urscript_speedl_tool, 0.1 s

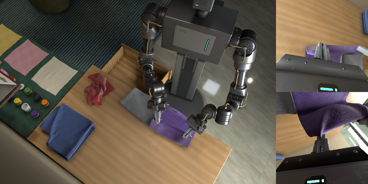R 80 1509 579, 4 72 -69, 92 -29 -25, 4. L 242 1510 486, -54 74 -39, -75 -22 63, 4. Base. Camera 2482, -2 89 46, 100 3 0

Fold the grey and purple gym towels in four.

speedl(in_tool([0.119, 0.035, -0.055, -0.10, -0.03, 0.00]), a=5) # right
rq_move(248) # right
speedl(in_tool([-0.134, 0.017, -0.061, 0.00, 0.00, 0.00]), a=5) # left
rq_move(248) # left
set_base([0.000, 0.000, 0.00])
